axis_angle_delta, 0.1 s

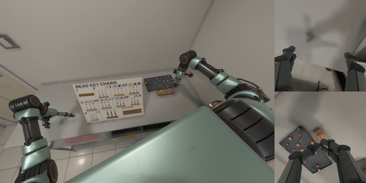R 418 -516 926, 0 0 -100, -68 73 0, 4, tips 0 -11 146, 12 10 147, -12 9 147. L 522 339 876, 0 0 -100, 0 -100 0, 126, tips 0 75 145, 12 -74 147, -12 -74 147. Base. Camera 118 -33 1486, 52 -26 -81, -44 -90 0

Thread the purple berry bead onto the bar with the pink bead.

right position: 0.0 -0.3 -0.5; gripper: 0.0; thumb: 0.0 0.2 -0.1; index: 0.0 -0.2 -0.1; middle: 0.0 -0.2 0.0
left position: 0.0 0.0 0.0
base: 0.0 0.0 0.0
